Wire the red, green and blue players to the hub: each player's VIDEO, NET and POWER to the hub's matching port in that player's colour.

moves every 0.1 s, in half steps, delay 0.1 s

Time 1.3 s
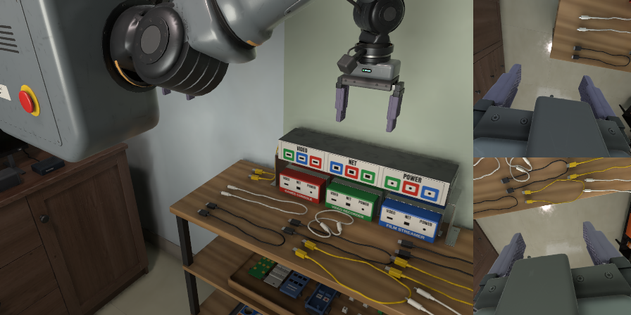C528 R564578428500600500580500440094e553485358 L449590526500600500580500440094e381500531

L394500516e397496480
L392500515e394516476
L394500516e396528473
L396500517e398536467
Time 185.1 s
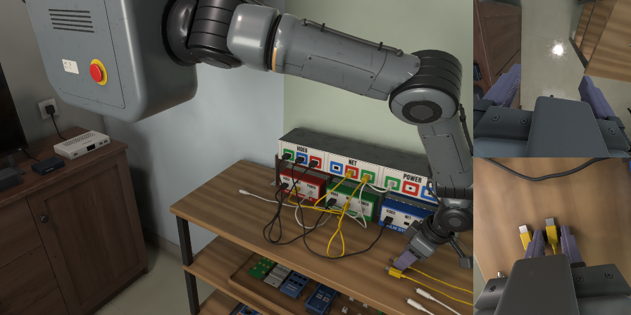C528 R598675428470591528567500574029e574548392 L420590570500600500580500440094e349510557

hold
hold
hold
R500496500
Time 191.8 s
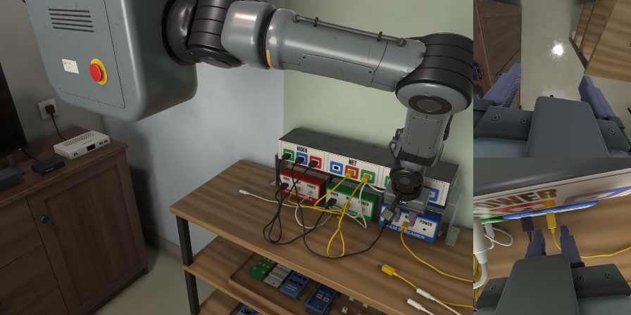C528 R606657450523592532582499443027e571539378 L420590570500600500580500440094e349510557

R482434472499466502500
R484434473499464502500
R486440474500464500500
R485448471502466501500e471482463
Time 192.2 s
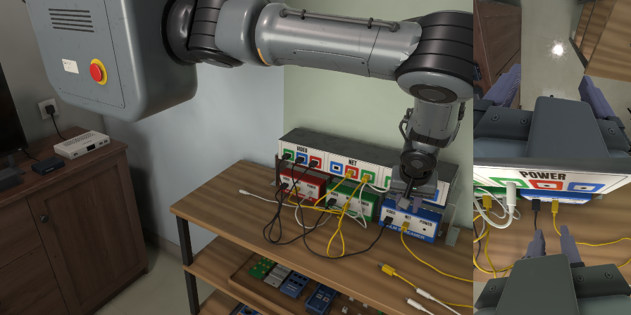C528 R602642443514592537594499465027e565530366 L420590570500600500580500440094e349510557

R485462471502466501500e477486468
R485478471500466500500e483492479
R482496472499466502500e492496488
R483514470499466502500
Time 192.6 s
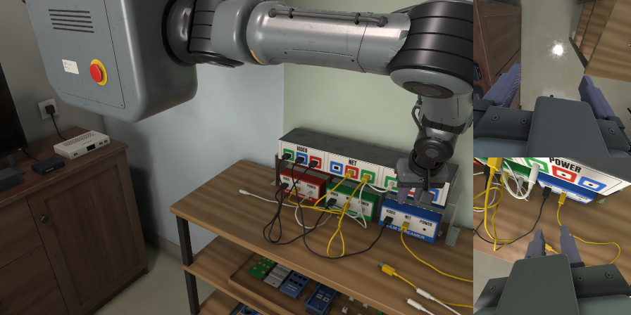C528 R598633437504592540600499491027e559526358 L420590570500600500580500440094e349510556

R485530469500464500500
R485546469500464500500
R484558468500466500500
R484568468500466500500
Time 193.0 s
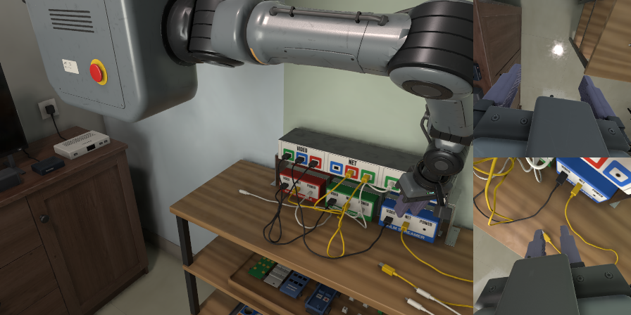C528 R595639430493592539598500517027e560527359 L420590570500600500580500440094e349510557

R484574468500466500500
R484574468500466500500
R486562474500470500500
R489546480500478500500
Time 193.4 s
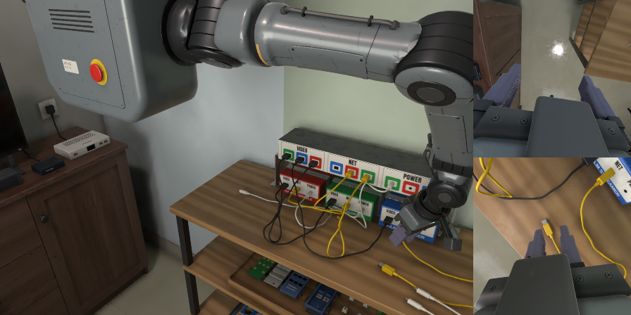C528 R591655423483592536590500543027e565532366 L420590570500600500580500440094e349510557

R495528487500488500500
R499512493
hold
R500500500500500500500
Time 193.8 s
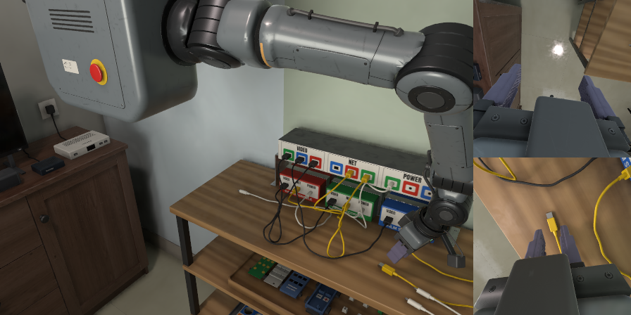C528 R590661420479591534585500552027e567535370 L420590570500600500580500440094e349510557

hold
R498510505500494500500
R493528510500486500500
R490542513500484500500
R491550511500486500500
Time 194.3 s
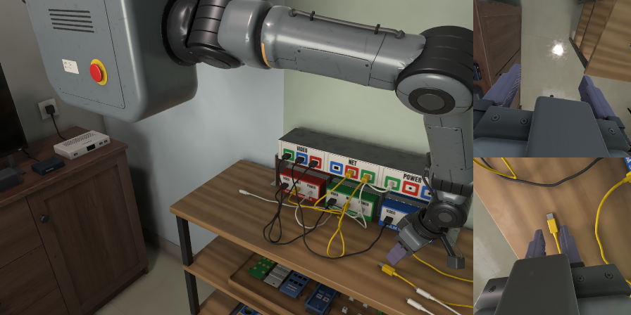C528 R589664421477591533582500557027e568537372 L420590570500600500580500440094e349510557

R496546505500490500500
R499536502
R500524500
R500510500
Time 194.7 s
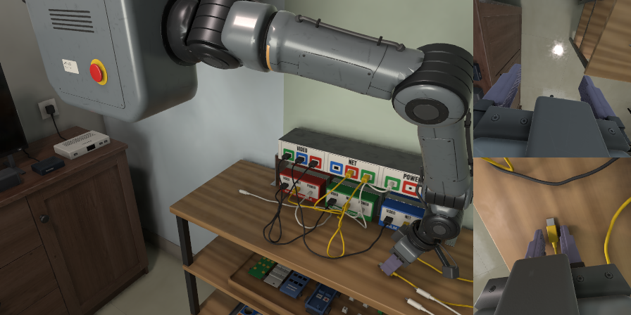C528 R588674423474591532578500563027e570544379 L420590570500600500580500440094e349510557

R500502500
hold
hold
R500500500500500500473
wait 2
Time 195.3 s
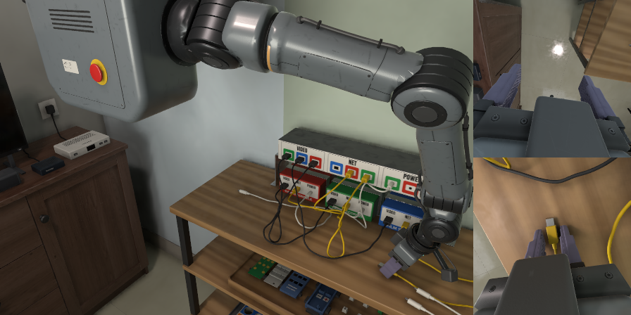C528 R588675423474591532578500563027e570545380 L420590570500600500580500440094e349510557

hold
hold
hold
hold
